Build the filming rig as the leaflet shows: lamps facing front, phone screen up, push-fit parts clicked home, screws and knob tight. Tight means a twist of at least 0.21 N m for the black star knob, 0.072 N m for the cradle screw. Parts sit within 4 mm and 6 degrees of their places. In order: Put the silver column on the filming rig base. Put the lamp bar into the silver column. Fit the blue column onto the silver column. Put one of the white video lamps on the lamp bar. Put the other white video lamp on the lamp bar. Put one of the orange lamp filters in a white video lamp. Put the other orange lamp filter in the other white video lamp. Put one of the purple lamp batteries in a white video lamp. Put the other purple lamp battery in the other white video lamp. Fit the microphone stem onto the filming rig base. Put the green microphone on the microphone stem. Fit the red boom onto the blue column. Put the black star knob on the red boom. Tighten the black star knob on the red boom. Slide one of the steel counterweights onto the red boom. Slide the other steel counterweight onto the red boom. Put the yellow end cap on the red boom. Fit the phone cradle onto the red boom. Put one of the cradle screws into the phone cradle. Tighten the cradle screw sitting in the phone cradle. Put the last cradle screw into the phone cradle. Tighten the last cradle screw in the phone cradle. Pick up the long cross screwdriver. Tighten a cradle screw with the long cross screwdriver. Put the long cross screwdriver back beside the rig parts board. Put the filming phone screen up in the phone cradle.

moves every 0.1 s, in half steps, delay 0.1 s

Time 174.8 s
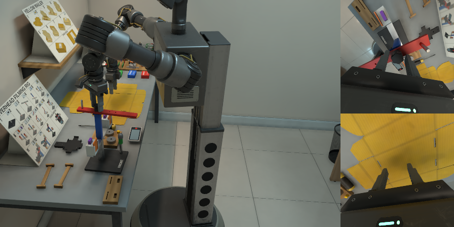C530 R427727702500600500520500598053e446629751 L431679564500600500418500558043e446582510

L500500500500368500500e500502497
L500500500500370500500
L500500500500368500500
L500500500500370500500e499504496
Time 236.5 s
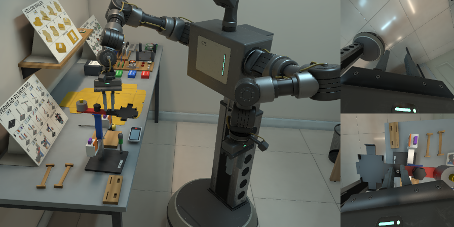C530 R444679561504597476401500486018e450595638 L563688479500600500421500439042e622603481

R500498506546500507500
R501498504534494505500
R500500503517462504500
R500502503507424502500
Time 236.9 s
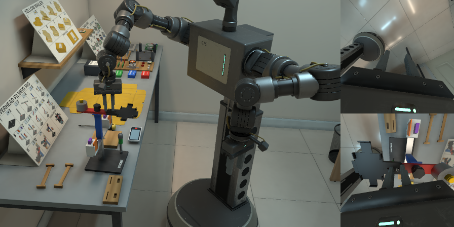C530 R444679562500600500402500478018e462593622 L563688479500600500421500439042e622603481

R498502504501400502500e512488495
R500502503500394500500e504496499
R500502500500394500500e498502501
R500502497500394500500
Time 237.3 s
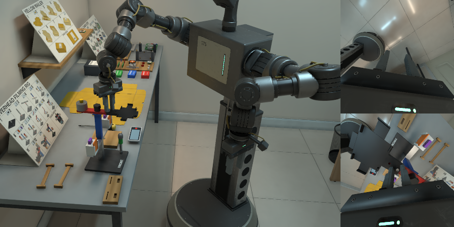C530 R444680562500600500438500421018e463591621 L563688479500600500421500439042e622603481

R500502500500394500500e504492499
R500502500500400500482
R500500503500432500500
hold
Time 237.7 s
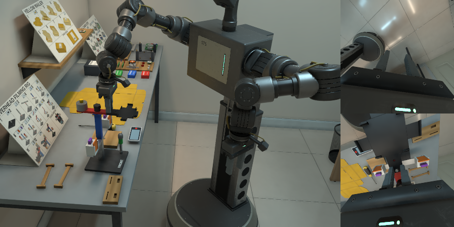C530 R444680562500600500497500400017e465589620 L563688479500600500421500439042e622603481

hold
hold
hold
R500500497500508500500
R500500497500550500500
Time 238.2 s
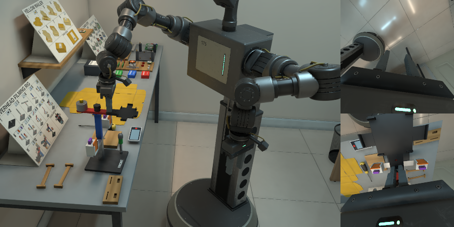C530 R444680562500600500499500400008e465589620 L563688479500600500421500439042e622603481

R499500498500596500500
R499500498497626500500
R500500500498632501500
R500500500500632500500
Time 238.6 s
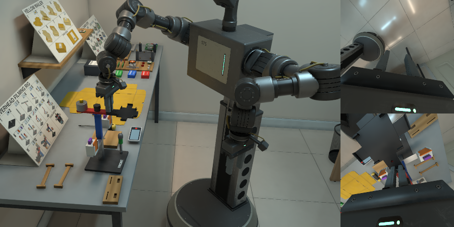C530 R444680562500600500440500420008e461594621 L563688479500600500421500439042e622603481

R500500500500632500500
R500500500500632500500e493516501
R500498500500632500500e498502501
R502498499500632500500e503496500
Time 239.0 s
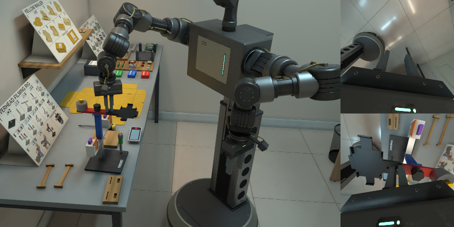C530 R444680562500600500400500495008e460597621 L563688479500600500421500439042e622603481

R503498500500632500500e500498500
R503498500500632500500e500500500
R503498500500632500500e500500500
R503498500500634500500e502498499
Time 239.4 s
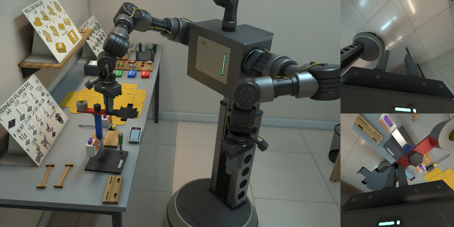C530 R444680562500600500433500574008e460597621 L563688479500600500421500439042e622603481

R503498500500632500500e500500500
R503498500500632500500e500500500
R502498499500632500500e502500499
R503498497500632500500e503498497
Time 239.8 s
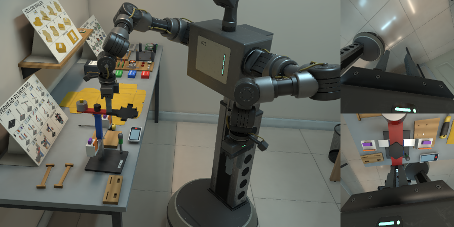C530 R444680562500600500515500599008e460597621 L563688479500600500421500439042e622603481

R503498497500634500500e503498497
R503498497500632500500e502500499
R503498497500632500500e500500503
R503498497500632500500e500500503
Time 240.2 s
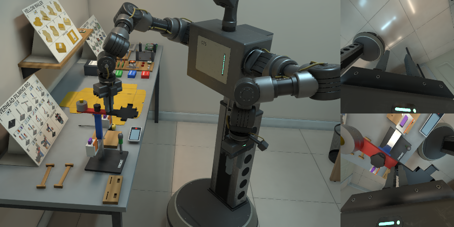C530 R444680563500600501586500550008e460597621 L563688479500600500421500439042e622603481

R503498497498632501500e500498503
R502498496498632501500e500500500
R500498497497630500500e497500503
R500498497499632498500
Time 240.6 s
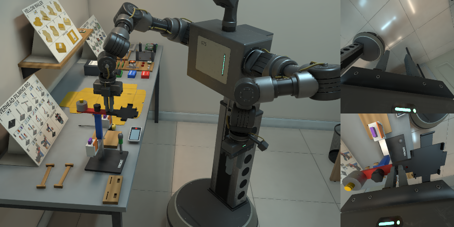C530 R444680563500600501594501465008e460597621 L563688479500600500421500439042e622603481

R500498497499624498500e496506501
R500498497500584500500
R500498497498538501500
hold
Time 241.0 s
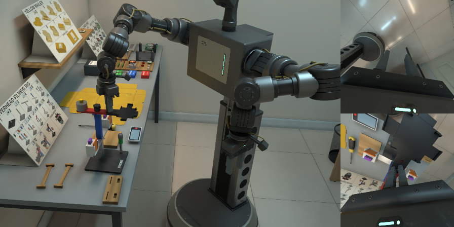C530 R444680562500600501550500413008e459598621 L563688479500600500421500439042e622603481

hold
hold
R500498497500498500510
R500498497500498500507
hold
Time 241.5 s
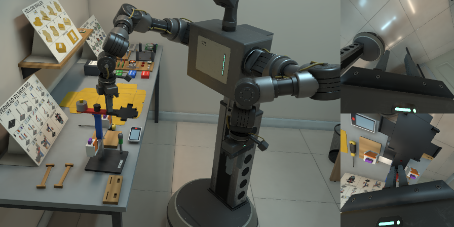C530 R444680562500600501548500412008e459598621 L563688479500600500421500439042e622603481

hold
hold
hold
R500500503500474500500
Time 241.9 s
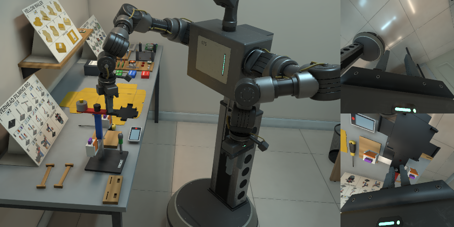C530 R444680562500600500549500413015e459598621 L563688479500600500421500439042e622603481

R500500500500428500500
R500500500500388500500e514472501
R500500500500372500500
R500498503500368500500
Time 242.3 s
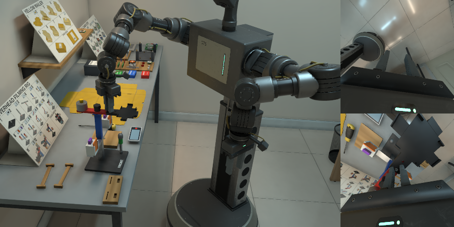C530 R444680562500600500585500447015e462594621 L563688479500600500421500439042e622603481

R501498502500370500500
R498500501500370500500e504492502
R500500500500370500500e498502501
R500500500500372500500e494506502
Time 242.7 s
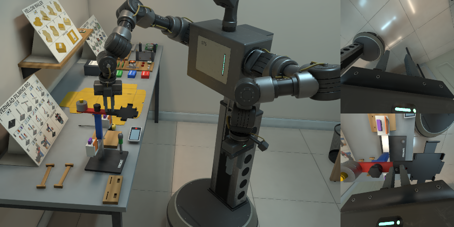C530 R444680562500600500595500532015e463592621 L563688479500600500421500439042e622603481

R500498500500372500500
R498500501500370500500e503496500
R500500500500370500500e500502500
R500500500500370500500e496506501
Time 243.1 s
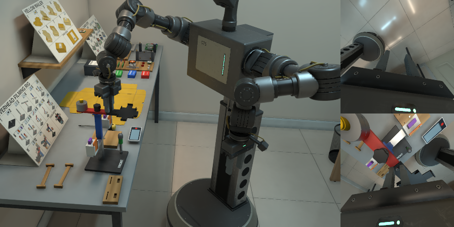C530 R444680562500600500537500593015e463592621 L563688479500600500421500439042e622603481

R500500500500372500500
R500500500500370500500e501498502
R501498502500370500500e500500500
R500498500500370500500e497504503
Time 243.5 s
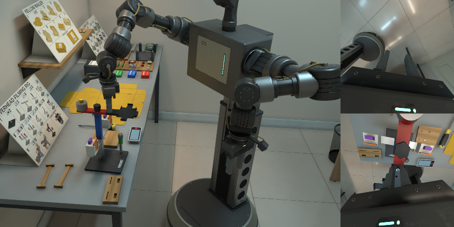C530 R444680562500600500454500589015e463592621 L563688479500600500421500439042e622603481

R500500500500368500500e500500500
R500502500500370500500e500500500
R500500500500370500500e500500500
R500498500500372500500e498500501
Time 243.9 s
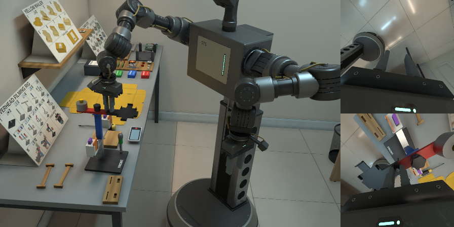C530 R444680562500600500402500521015e463592621 L563688479500600500421500439042e622603481

R500498500500370500500e500500500
R500500503500370500500e500500500
R500500503500370500500e500500500
R500500500500398500485
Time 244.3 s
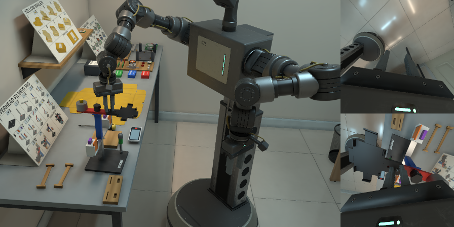C530 R444680562500600500421500439015e463592621 L563688479500600500421500439042e622603481

R500500500500442500500
hold
hold
hold
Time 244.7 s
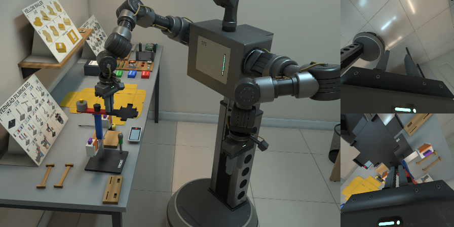C530 R444680562500600500447500415008e463591621 L563688479500600500421500439042e622603481

hold
R500500500500526500500
R500500500500572500500
R500500500500612500500
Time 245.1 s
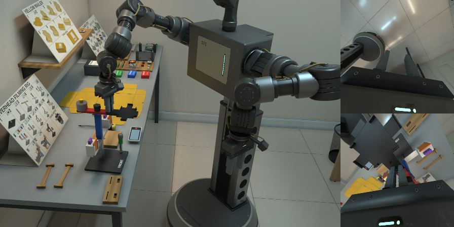C530 R444680562500600500432500427008e463592621 L563688479500600500421500439042e622603481

R500500500500626500500
R500498500500630500500
R500498500500628500500e492518499
R501498502500628500500e496506501
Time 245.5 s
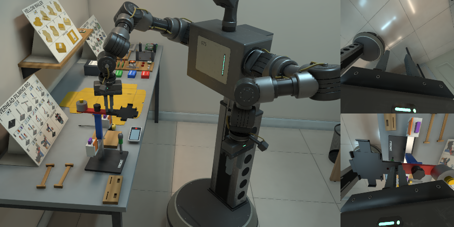C530 R444680562500600500400500504008e460597621 L563688479500600500421500439042e622603481

R503498500500630500500e500498503
R503498500500630500500e501496502
R503498500500630500500e500502500
R503498500500628500500e500500503
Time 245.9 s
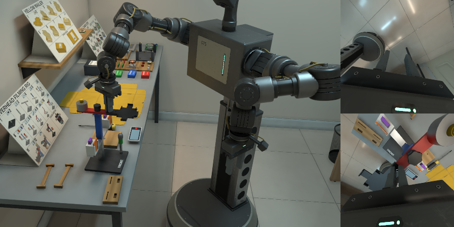C530 R444680562500600500438500578008e460597621 L563688479500600500421500439042e622603481

R503498500500632500500e501498502
R503498500500630500500e503496500
R504498499500630500500e500500500
R504498499500628500500e500500500
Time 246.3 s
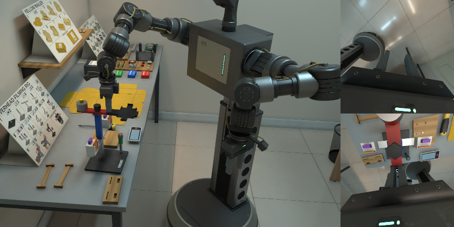C530 R444680562500600500520500598008e460597621 L563688479500600500421500439042e622603481

R503496497499630498500e500498500
R503496497499630498500e500498503
R503496497500630500500e502500499
R503496497500630500500e500500500
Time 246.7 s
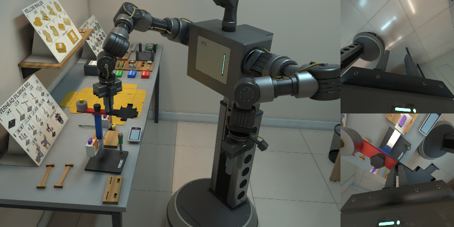C530 R444680563500600500588500548008e460597621 L563688479500600500421500439042e622603481

R503496497500630500500e502498499
R502496496498630501500e501496502
R502496496498630501500e500498500
R502496496498632501500e500498503
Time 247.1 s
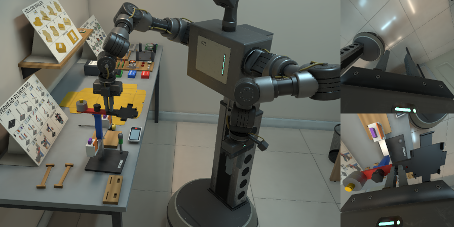C530 R444680563500600501593500464008e460597621 L563688479500600500421500439042e622603481

R502496496497630500500
R500496497497604500500
R500496497500558500500
R500496497500518500500
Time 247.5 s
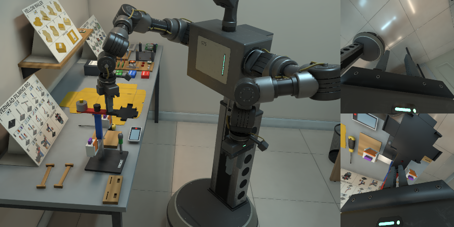C530 R444680563500600500550500413008e459599621 L563688479500600500421500439042e622603481

hold
hold
R500496497498500501510
R500496497498500501507
hold
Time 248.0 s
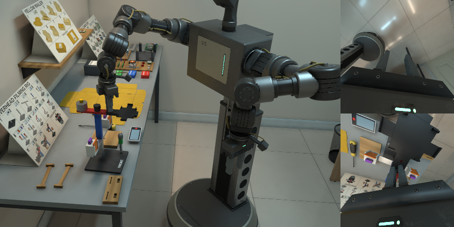C530 R444680562500600500548500412013e459599621 L563688479500600500421500439042e622603481

hold
R500500500500490500500
R498500501500450500500e507484499
R498500501500406500500
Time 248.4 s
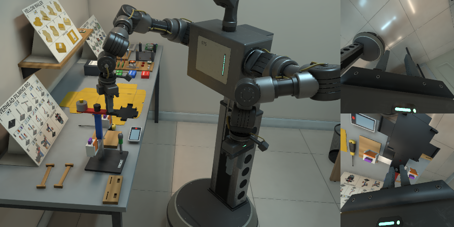C530 R444680562500600500558500418015e459598621 L563688479500600500421500439042e622603481

R500498500500378500500
R501500502500370500500
R500498500500370500500e516470500
R498500501500370500500
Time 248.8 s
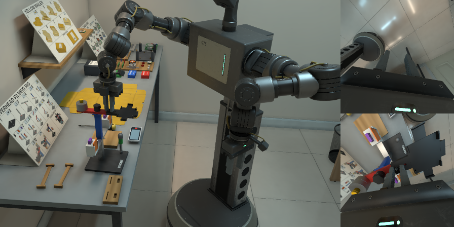C530 R444680562500600500599500488015e462593621 L563688479500600500421500439042e622603481

R498498501500370500500e506488500
R501500502500370500500e498502501
R500500500500372500500
R500500500500372500500e503498500
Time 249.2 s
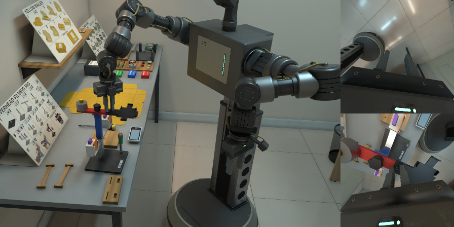C530 R444680562500600500574500568015e463592621 L563688479500600500421500439042e622603481

R500498500500368500500e500500500
R501500502500368500500e496506501
R500500500500370500500e500500500
R500502500500370500500e500500500
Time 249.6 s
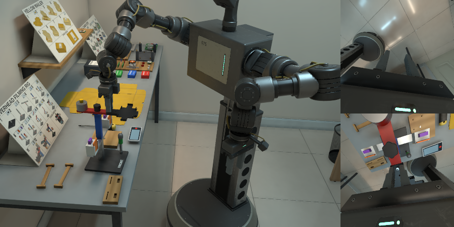C530 R444680562500600500495500600015e463592621 L563688479500600500421500439042e622603481

R500500500500370500500e502498499
R500500500500370500500e500500500
R500498500500370500500e500500500
R498498501500370500500e500500500
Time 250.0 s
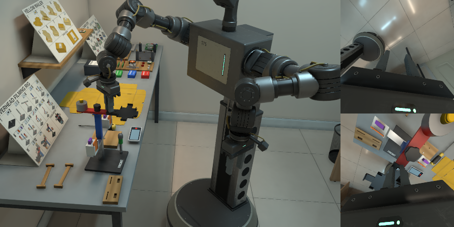C530 R444680562500600500420500560015e463592621 L563688479500600500421500439042e622603481

R498500501500372500500e498500501
R500500500500370500500e498502501
R500500500500372500500e500500500
R501500502500370500500e501498502
